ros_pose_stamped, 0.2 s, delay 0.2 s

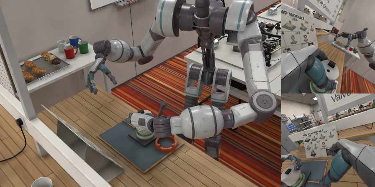R 452 -424 206, 34 68 -65, 89 -45 0, 103, tips 21 -4 153, 30 120 154, 6 119 154. L 549 -145 139, -77 -27 -57, -33 95 -1, 78, tips 22 -6 154, 30 -105 155, 6 -105 154. Camera 1674 485 1175, -72 -40 -57, -45 89 -7
right_pose: {position: {x: 0.4521, y: -0.4240, z: 0.2063}, orientation: {x: -0.773, y: -0.475, z: -0.357, w: 0.221}}
right_gripper: {position: 0.1030}
right_thumb: {thumb_x: 0.0214, thumb_y: -0.0039, thumb_z: 0.1534}
right_index: {index_x: 0.0299, index_y: 0.1197, index_z: 0.1544}
right_middle: {middle_x: 0.0059, middle_y: 0.1194, middle_z: 0.1545}
left_pose: {position: {x: 0.5495, y: -0.1454, z: 0.1394}, orientation: {x: 0.144, y: -0.876, z: 0.082, w: 0.454}}
left_gripper: {position: 0.0778}
left_thumb: {thumb_x: 0.0221, thumb_y: -0.0065, thumb_z: 0.1540}
left_index: {index_x: 0.0299, index_y: -0.1045, index_z: 0.1553}
left_middle: {middle_x: 0.0057, middle_y: -0.1048, middle_z: 0.1540}

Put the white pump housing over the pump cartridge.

right_pose: {position: {x: 0.4521, y: -0.4237, z: 0.2065}, orientation: {x: -0.773, y: -0.475, z: -0.357, w: 0.221}}
right_gripper: {position: 0.1031}
right_thumb: {thumb_x: 0.0215, thumb_y: -0.0038, thumb_z: 0.1529}
right_index: {index_x: 0.0298, index_y: 0.1200, index_z: 0.1542}
right_middle: {middle_x: 0.0059, middle_y: 0.1196, middle_z: 0.1545}
left_pose: {position: {x: 0.5492, y: -0.1456, z: 0.1291}, orientation: {x: 0.144, y: -0.876, z: 0.082, w: 0.454}}
left_gripper: {position: 0.0632}
left_thumb: {thumb_x: 0.0220, thumb_y: -0.0274, thumb_z: 0.1536}
left_index: {index_x: 0.0297, index_y: -0.0947, index_z: 0.1550}
left_middle: {middle_x: 0.0061, middle_y: -0.0930, middle_z: 0.1522}
